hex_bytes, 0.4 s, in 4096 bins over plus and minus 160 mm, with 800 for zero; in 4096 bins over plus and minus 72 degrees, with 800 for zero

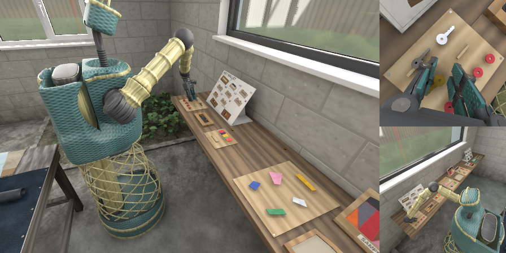R 30 688 1419, 30 91 -29, -68 0 -73, 31. Base. Camera 733, 1 57 82, 100 -1 0

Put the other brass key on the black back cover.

7E67FB838800800800B82800800800
